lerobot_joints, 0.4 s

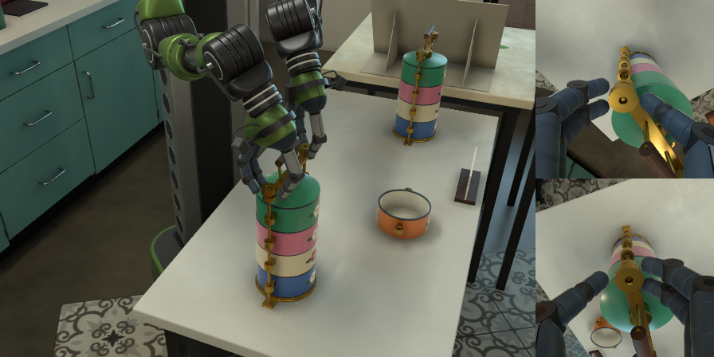R joints 0 33 79 19 -76 152, 712 -183 284, 0 0 -100, -87 -49 0, 31, tips 0 -25 145, 12 24 146, -12 24 147. L joints -31 29 86 -20 -79 -151, 615 -61 285, 0 0 -100, 100 0 0, 29, tips 0 23 145, 12 -23 146, -12 -22 147. Torso joints 712. Base. Camera 1447 -548 842, -75 37 -55, 44 90 0
{"right_j1.pos": -0.4, "right_j2.pos": 32.6, "right_j3.pos": 79.1, "right_j4.pos": 18.7, "right_j5.pos": -75.8, "right_j6.pos": 152.2, "right_grip.pos": 25, "right_thumb_x.pos": 0.0, "right_thumb_y.pos": -24.6, "right_thumb_z.pos": 145.1, "right_index_x.pos": 11.5, "right_index_y.pos": 23.9, "right_index_z.pos": 146.3, "right_middle_x.pos": -11.5, "right_middle_y.pos": 23.5, "right_middle_z.pos": 146.6, "left_j1.pos": -31.4, "left_j2.pos": 28.7, "left_j3.pos": 85.6, "left_j4.pos": -19.9, "left_j5.pos": -79.3, "left_j6.pos": -151.3, "left_grip.pos": 23, "left_thumb_x.pos": 0.0, "left_thumb_y.pos": 23.3, "left_thumb_z.pos": 145.0, "left_index_x.pos": 11.5, "left_index_y.pos": -23.1, "left_index_z.pos": 146.4, "left_middle_x.pos": -11.5, "left_middle_y.pos": -22.2, "left_middle_z.pos": 146.5, "t1.pos": 712.3, "forward.pos": 0.0, "left.pos": 0.0, "turn_left.pos": 0.0}

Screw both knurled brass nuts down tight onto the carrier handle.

{"right_j1.pos": -0.4, "right_j2.pos": 32.6, "right_j3.pos": 79.1, "right_j4.pos": 18.7, "right_j5.pos": -75.8, "right_j6.pos": 152.2, "right_grip.pos": 24, "right_thumb_x.pos": 0.0, "right_thumb_y.pos": -24.7, "right_thumb_z.pos": 145.1, "right_index_x.pos": 11.5, "right_index_y.pos": 23.8, "right_index_z.pos": 146.4, "right_middle_x.pos": -11.5, "right_middle_y.pos": 23.1, "right_middle_z.pos": 146.5, "left_j1.pos": -31.6, "left_j2.pos": 28.6, "left_j3.pos": 85.6, "left_j4.pos": -20.0, "left_j5.pos": -79.2, "left_j6.pos": -151.2, "left_grip.pos": 24, "left_thumb_x.pos": 0.0, "left_thumb_y.pos": 23.8, "left_thumb_z.pos": 145.2, "left_index_x.pos": 11.5, "left_index_y.pos": -23.4, "left_index_z.pos": 146.4, "left_middle_x.pos": -11.5, "left_middle_y.pos": -22.7, "left_middle_z.pos": 146.7, "t1.pos": 712.3, "forward.pos": 0.0, "left.pos": 0.0, "turn_left.pos": 0.0}
